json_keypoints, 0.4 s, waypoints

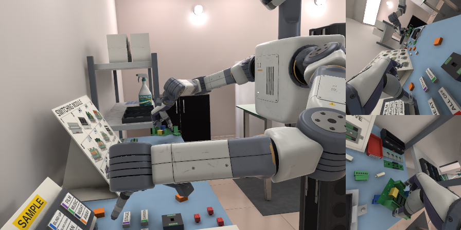R 485 -330 80, -16 -19 -97, 76 -65 0, 55, tips 15 -3 124, 16 90 128, 6 44 65, -10 41 57, -21 40 52. L 629 299 78, 38 -42 -82, 18 91 -38, 68, tips 15 10 124, 15 -103 125, 6 -44 74, -10 -40 66, -22 -39 59. Base. Camera 560 860 351, -11 -98 -18, -99 12 -6
{"right": {"points": [504.9, -307.3, 195.7, 456.9, -306.0, 79.5, 514.0, -354.6, 79.6], "thumb": [15.0, -2.9, 124.4], "index": [15.6, 90.3, 127.7], "middle": [6.1, 43.8, 64.6], "ring": [-9.6, 40.9, 57.4], "little": [-21.4, 40.3, 52.5]}, "left": {"points": [583.3, 350.0, 176.4, 637.0, 339.1, 60.9, 621.1, 259.3, 94.7], "thumb": [15.3, 9.6, 123.9], "index": [15.3, -103.3, 124.5], "middle": [6.2, -43.8, 74.0], "ring": [-10.0, -40.4, 65.8], "little": [-21.6, -38.9, 59.3]}, "base": [0.0, 0.0, 0.000]}

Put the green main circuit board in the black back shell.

{"right": {"points": [510.5, -287.4, 205.0, 469.9, -272.3, 89.1, 494.6, -327.5, 89.0], "thumb": [17.4, 37.2, 122.0], "index": [16.7, 61.9, 126.6], "middle": [6.0, 44.3, 62.6], "ring": [-10.1, 41.5, 56.6], "little": [-21.4, 41.4, 51.2]}, "left": {"points": [583.0, 350.2, 176.1, 636.7, 339.1, 60.7, 621.0, 259.6, 94.4], "thumb": [15.3, 9.7, 124.0], "index": [15.4, -103.4, 124.2], "middle": [6.2, -43.4, 73.6], "ring": [-10.0, -40.5, 65.9], "little": [-21.4, -38.9, 59.3]}}
